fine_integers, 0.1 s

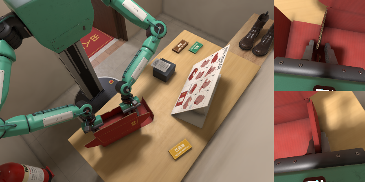R 516 -236 24, 48 -16 -87, -32 -95 0, 10. L 584 -12 26, 53 -17 -83, -30 -95 0, 29. Base. Camera 918 -222 994, -41 30 -86, 69 71 -8
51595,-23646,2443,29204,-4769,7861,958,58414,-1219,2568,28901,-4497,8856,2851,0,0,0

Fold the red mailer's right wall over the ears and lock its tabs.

51883,-23843,2021,28941,-4844,8296,737,58377,-1107,3268,28958,-4688,8468,4268,0,-8,-4
